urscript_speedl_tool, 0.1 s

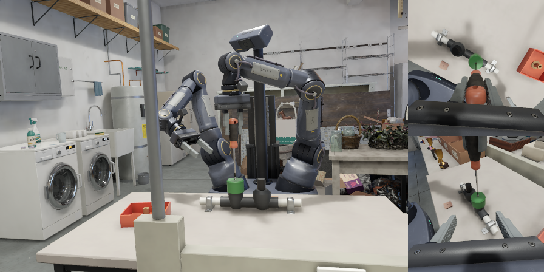R -16 184 1200, 66 53 -53, -63 0 -78, 77. L 93 104 1099, 0 100 0, -97 0 -23, 32. Base. Camera 373, -1 10 99, 100 5 0

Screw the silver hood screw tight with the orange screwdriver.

speedl(in_tool([0.000, 0.000, 0.000, 0.00, 0.00, 0.00]), a=5) # right
rq_move(77) # right
speedl(in_tool([0.003, -0.001, -0.003, -0.01, 0.00, -2.04]), a=5) # left
rq_move(200) # left
set_base([0.000, 0.000, 0.00])
